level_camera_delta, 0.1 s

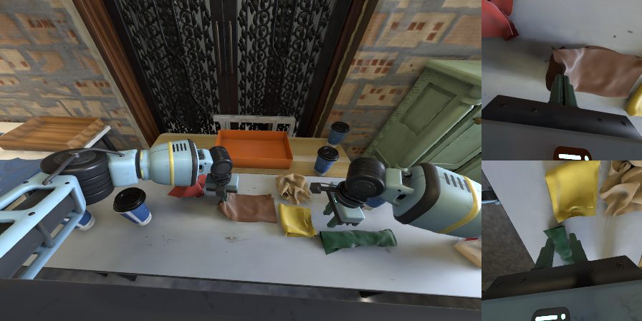R 285 495 233, 0 100 0, 6 0 100, 30. L -65 556 346, 0 100 0, 100 0 -9, 2. Base. Head 3 45. Camera 630, 0 71 71, 100 0 0

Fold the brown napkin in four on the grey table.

R500501500 L521483499500500502498 B500500500
